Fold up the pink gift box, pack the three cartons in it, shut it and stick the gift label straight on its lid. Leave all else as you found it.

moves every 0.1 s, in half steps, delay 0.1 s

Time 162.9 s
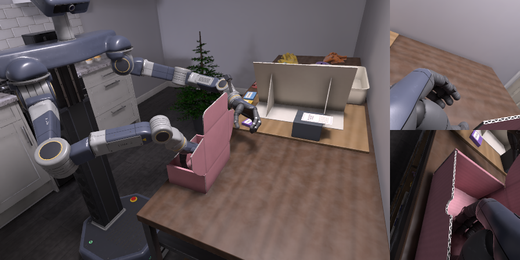C530 R487642430504600491575503566035t515521624i521569625m504573625r487573622l473575610e395595391 L536614453467544417407500537036t515479624i521428625m504428625r488427621l472425609e475596561

Ri501519502 L460500501500536500500t500500501
Ri501520502 L462500493500536500500
L462500485500536500500t500502501e513492468
Ri501521502 L463502475500536502500e517484457
L463500465500530502500t501505501
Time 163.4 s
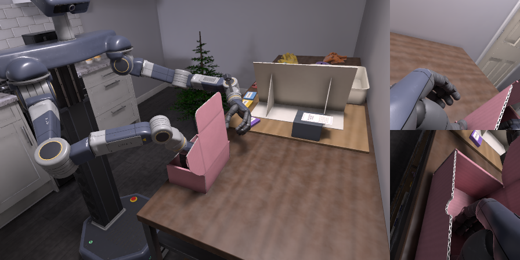C530 R487642430504600491575503566035t515521624i521569625m504573625r487573622l473575610e395595391 L525614452441544433425500566033t513476624i521428625m504428625r488427621l472425609e477596554

Ri502522502 L465496459500518500500t502505500
L469494457500508500500t503505500
Ri501523501 L471496457
L479498465t503502500
L491500480t503500501
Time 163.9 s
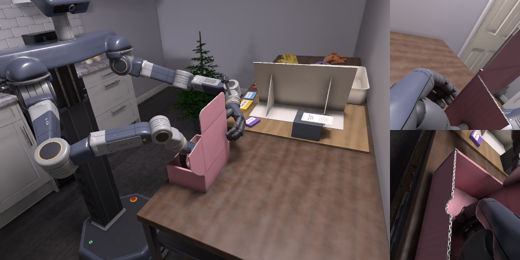C530 R487642429504600491575503566035t515521624i521570624m504573625r487573622l473575610e395595391 L516613442435544438432500573039t514482624i521428625m504428625r488427621l472425609e478596548

Ri501522502 Lt503499501
Lt503498500
Lt502497500
Lt500498499i500504500m500504500r500505500l500505500
L504502496
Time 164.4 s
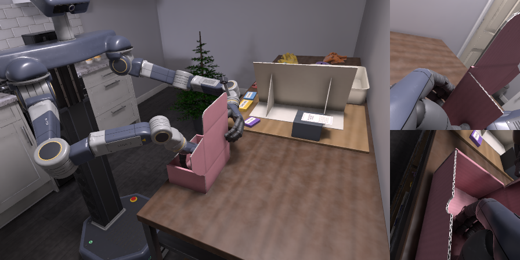C530 R487642429504600491575503566036t515521624i521571624m504573625r487573622l473575610e395595391 L516613441435544438431500573038t516481625i521428625m504429625r488428621l472426609e478596547

L506502494i500499500m500504500r500505500l500505500
L508502494t500499500m500504500r500505500l500505500
Ri501521502 L508502494m500504500l500505500
L506502494m500502500r500505500l500505500
L506502494t500490499i500504500r500500501l500501500
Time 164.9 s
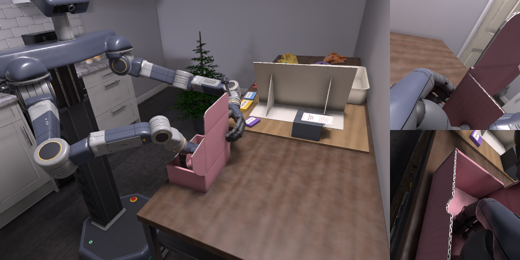C530 R487642429504600491575503566036t515521624i521571625m504573625r487573622l473575610e395595391 L517613440435544438431500573037t516483624i521427625m504435625r488436621l472434609e478595545

L508502494r500499500l500499500
L508502494i500504500m500501500r500499500l500499500
L506502494t499493499i500503499m500504499r500502500l500501500
L506502494i500504499l500502500
L506502496t500493499m501504499r500503500l500502500
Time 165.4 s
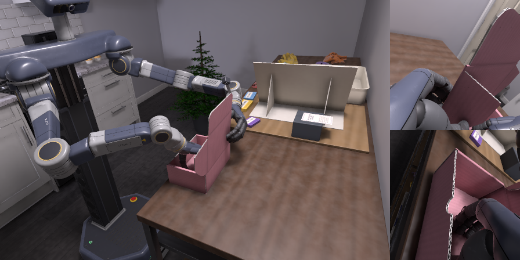C530 R487642429504600491575503566036t515521624i521571625m504573625r487573622l473575610e395595391 L518613439435544438431500573026t515477624i521433624m504437625r488437622l473435609e479595543

Lt500492499i500503500l500502500
Lt500491499i500503500m500503500
Lt500490498i500504499m500504499r500501500l500502500
Lt500490498i500506499m500505499r500502500l500502500
Lt501490498i500507499m500506499r500503500l500503500
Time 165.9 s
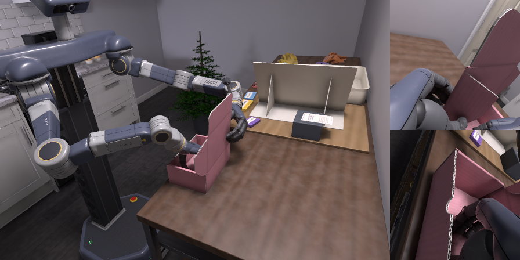C530 R487642429504600491575503566036t515521624i521571625m504573625r487573622l473575610e395595391 L518613438435544438431500572017t515470623i521436624m504440624r488440622l473438609e479594543

Lt501490498i499507499
Lt501490497i499507498m500506498r500503500l500503500
Lt501489497i500508498m500507498r500503500l500503500
Lt501490497m500507497r500503500l500503500
Lt501490497i500507498m501507497
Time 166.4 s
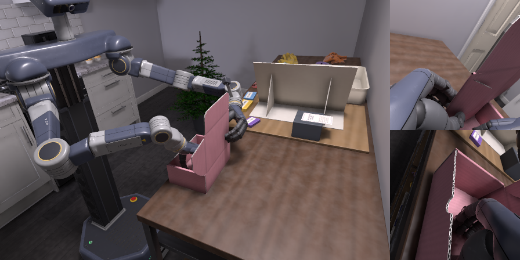C530 R487642429504600492575503566036t515521624i521571625m504573625r487573622l473575610e395595391 L518613438435544438431500572004t516463622i521442624m504445624r488445622l473443609e479594543

Lt501489496i499508497m501507497r500502500l500502500
Ri501520502 Lt500492498i499505499m500505499r500501500l500501500
L502502504t500498500i500501500m499501500r500499500l500499500
Lt500501500i501498500m499498500r500498500l500498500
Lt500502499i501497499m500497499r500496500l500496500
Lt500503499i500496499m500496499r500495500l500495500
Lt500505500i500495501m500493500r500492500l500493500
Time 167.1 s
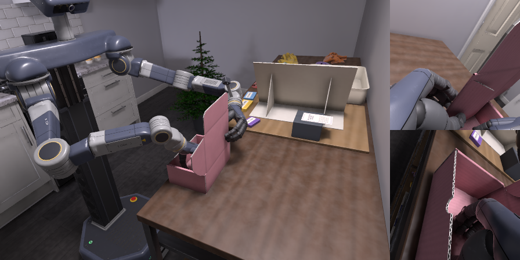C530 R487642429504600491575503566036t515521624i521571625m504573625r487573622l473575610e395595391 L518613439435544438431500572011t516467623i522440624m503442624r488443622l473441609e479595543

Lt499511501i500488502m500486501r500486500l500490500
Lt499513501i500489501r500487500l500490500
Lt499512501i500494501r500492500l500491500
Ri501521502 Lt499508500i500499500m501498500
hold
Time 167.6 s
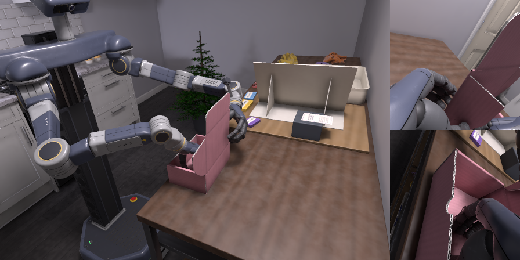C530 R487642429504600491575503566035t515521624i521570625m504573625r487573622l473575610e395595391 L518613439435544438431500572041t515483624i521427626m503428625r488427622l473427609e479595543

Lt500501500
Lt500499500
L502502500500502500500t500497500
L502502502500504500500t501496500
L504502502500508500500t501495500
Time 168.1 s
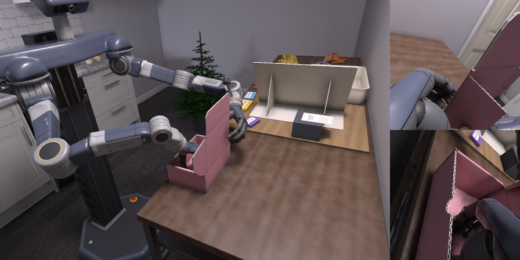C530 R487642429504600491575503566036t515521624i521571625m504573625r487573622l473575610e395595391 L518613439434544439432500573042t514485624i521428625m504428625r488427622l473426609e479594543

L504502504500508500500t501495500
L504502502500508500500t500495500
L508502506500508500500
Ri501522501 L515500516t500496500
L519502527e504488508
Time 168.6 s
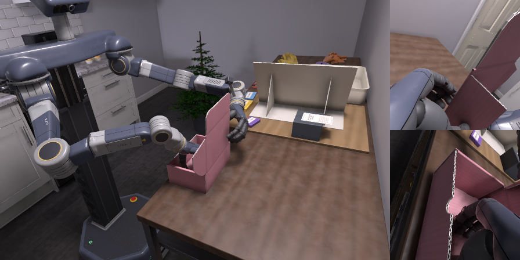C530 R487642429504600491575503566036t515521624i521571625m504573625r487573622l473575610e395595391 L519613441430544444438500578037t515481624i521428625m504428625r488427622l473426609e480592539

R496538500 L525502537500496500500
R498532500i501521502 L529502545500488500500t500499500
R500520500 L532502555500480502500
R500502500 L532502561500476502500
R500474502 L526502551500478500500t500501500
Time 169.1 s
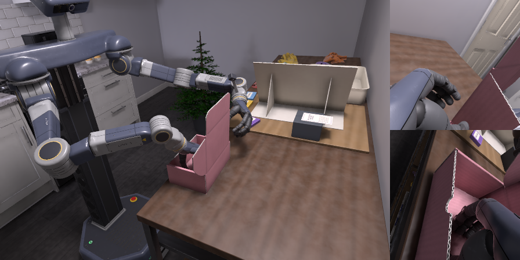C530 R487641429502599490575505566039t515521624i521578627m504573625r487573622l473575610e395594391 L527613454438544435428500569035t515478624i521428625m504428625r488427622l473426609e478594551

R496442504 L515500536500486500500e489504540
R492408504i499490499e512450488 L501496518500494500500
R480398501i499483499e503448484 L494494504
R460412487i499484499e483458477
R441432474
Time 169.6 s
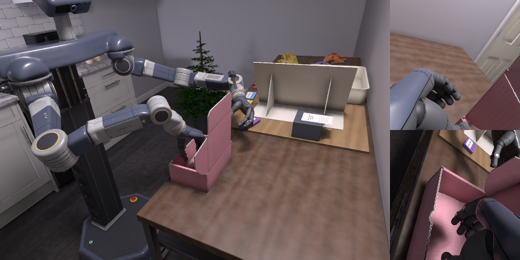C530 R485622429501599488575507566039t515521624i521578626m504573625r487573622l473575610e395583386 L530613459443544431423500564036t515479624i521428625m504428625r488427622l473426609e477595557

R425448462
R425462462
R453482477
hold
hold
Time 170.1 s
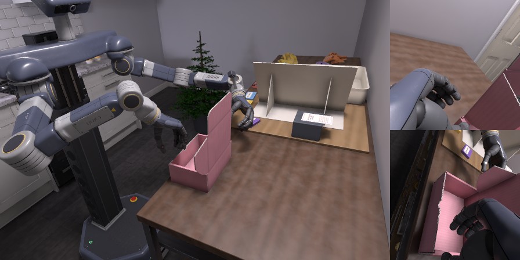C530 R469611421501599488575507566037t515521624i521573626m504573625r487573622l473575610e383582380 L530613458442544431423500564036t515479624i521428625m504428625r488427622l473426609e477595557

hold
hold
R496498500
R494496502
R494496504 L496500502
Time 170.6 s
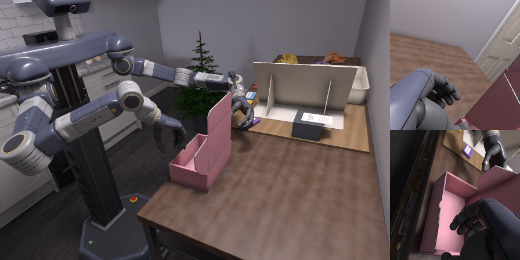C530 R470611422501599488575507566037t515521624i521573626m504573625r487573622l473575610e384581380 L530613458442544431423500564036t515479624i521428625m504428625r488427622l473426609e477595557

hold
hold
hold
L515486522510502488500t500504500i500495500m500495500r500495500l500495500
L533476543521504477500t500513500i500487500m500487500r500487500l500487500
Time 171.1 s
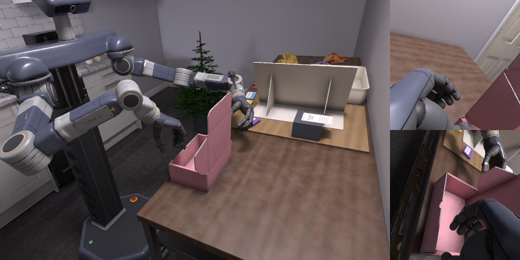C530 R469611422501599488575507566037t515521624i521573626m504573625r487573622l473575610e384581380 L531613460444548433424501564038t515480624i521427625m504427625r488426622l473424609e477593558

L534476559525504473500t500520500i500480500m500481500r500484501l499481498
L526488567523504473500t500523500i500476500m500477500r500479500l499480494
L522494571523504473500t500517500m500483500r500483499e501464530
L518496569523504473500l500494497e499464532
L514498570525504473500e495472532
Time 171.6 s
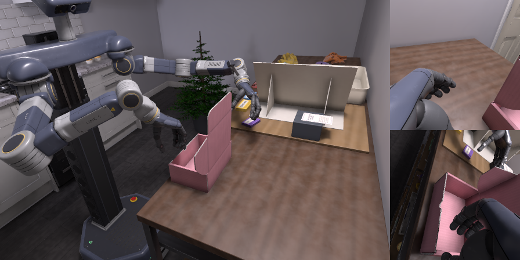C530 R469611422501599488575507566037t515521624i521573626m504573625r487573622l473575610e384581380 L540611479457574449427505568094t515508624i522398625m504399625r487399622l473402606e478582566

L512502570525506473500e495472530
L512504570523506473500
L512502570523504475500
L510504570525504475500
L510506570525506473500
